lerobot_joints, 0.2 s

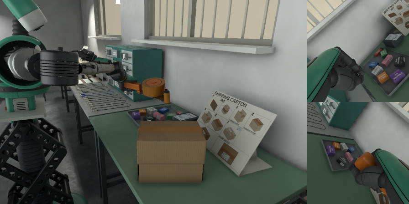R joints 109 76 -113 128 72 -29 20, 450 -145 277, 20 20 -96, 72 64 28, 0, tips 40 70 99, 20 36 77, 6 34 77, -7 30 76, -18 28 75. L joints -6 78 10 125 71 -36 13, 489 268 314, 37 -19 -91, -83 38 -42, 0, tips 15 -41 124, 21 -51 126, 4 -49 125, -12 -51 122, -28 -90 109. Torso joints 327. Base. Camera 79 -1107 574, 45 83 -31, 88 -47 1
{"right_j1.pos": 108.7, "right_j2.pos": 75.9, "right_j3.pos": -113.2, "right_j4.pos": 128.3, "right_j5.pos": 72.4, "right_j6.pos": -29.5, "right_j7.pos": 20.4, "right_grip.pos": 0, "right_thumb_x.pos": 40.4, "right_thumb_y.pos": 69.8, "right_thumb_z.pos": 99.5, "right_index_x.pos": 19.7, "right_index_y.pos": 35.7, "right_index_z.pos": 77.4, "right_middle_x.pos": 6.0, "right_middle_y.pos": 34.4, "right_middle_z.pos": 76.8, "right_ring_x.pos": -7.5, "right_ring_y.pos": 30.0, "right_ring_z.pos": 76.1, "right_little_x.pos": -18.0, "right_little_y.pos": 28.4, "right_little_z.pos": 74.8, "left_j1.pos": -5.8, "left_j2.pos": 78.4, "left_j3.pos": 9.6, "left_j4.pos": 124.8, "left_j5.pos": 70.6, "left_j6.pos": -36.1, "left_j7.pos": 12.6, "left_grip.pos": 0, "left_thumb_x.pos": 14.6, "left_thumb_y.pos": -40.9, "left_thumb_z.pos": 123.8, "left_index_x.pos": 21.0, "left_index_y.pos": -51.0, "left_index_z.pos": 125.7, "left_middle_x.pos": 3.6, "left_middle_y.pos": -49.2, "left_middle_z.pos": 124.8, "left_ring_x.pos": -12.1, "left_ring_y.pos": -51.0, "left_ring_z.pos": 121.7, "left_little_x.pos": -27.8, "left_little_y.pos": -90.2, "left_little_z.pos": 108.9, "t1.pos": 326.6, "forward.pos": 0.0, "left.pos": 0.0, "turn_left.pos": 0.0}

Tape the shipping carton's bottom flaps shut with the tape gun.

{"right_j1.pos": 102.0, "right_j2.pos": 66.4, "right_j3.pos": -111.2, "right_j4.pos": 128.3, "right_j5.pos": 52.9, "right_j6.pos": -31.6, "right_j7.pos": 41.8, "right_grip.pos": 0, "right_thumb_x.pos": 37.0, "right_thumb_y.pos": 87.9, "right_thumb_z.pos": 82.0, "right_index_x.pos": 19.6, "right_index_y.pos": 34.3, "right_index_z.pos": 70.9, "right_middle_x.pos": 5.8, "right_middle_y.pos": 34.7, "right_middle_z.pos": 70.3, "right_ring_x.pos": -7.5, "right_ring_y.pos": 30.5, "right_ring_z.pos": 70.7, "right_little_x.pos": -16.0, "right_little_y.pos": 27.8, "right_little_z.pos": 68.9, "left_j1.pos": -6.2, "left_j2.pos": 78.1, "left_j3.pos": 10.1, "left_j4.pos": 124.9, "left_j5.pos": 70.6, "left_j6.pos": -36.2, "left_j7.pos": 12.4, "left_grip.pos": 0, "left_thumb_x.pos": 15.0, "left_thumb_y.pos": -44.1, "left_thumb_z.pos": 122.8, "left_index_x.pos": 20.9, "left_index_y.pos": -47.6, "left_index_z.pos": 124.5, "left_middle_x.pos": 3.7, "left_middle_y.pos": -48.7, "left_middle_z.pos": 124.6, "left_ring_x.pos": -12.1, "left_ring_y.pos": -50.9, "left_ring_z.pos": 121.7, "left_little_x.pos": -27.5, "left_little_y.pos": -90.4, "left_little_z.pos": 109.0, "t1.pos": 326.8, "forward.pos": 0.0, "left.pos": 0.0, "turn_left.pos": 0.0}
